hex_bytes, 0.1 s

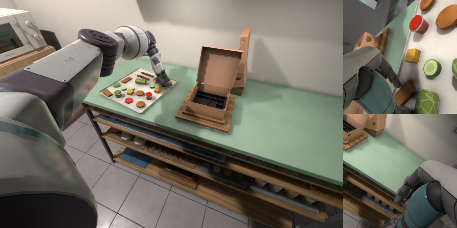R 433 247 7, 0 100 1, 37 -1 93, 22, tips 21 36 153, 30 80 154, 6 79 154. L -34 514 819, 40 91 12, -31 1 95, 26, tips 21 -26 153, 22 -90 155, 9 -54 93. Base. Head 44 44. Camera 539, 0 69 72, 100 0 0

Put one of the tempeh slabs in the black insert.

800800800800800800CFF8008008008008008008008008008087F4807800800800C83800800800800800800800800800800800800800800
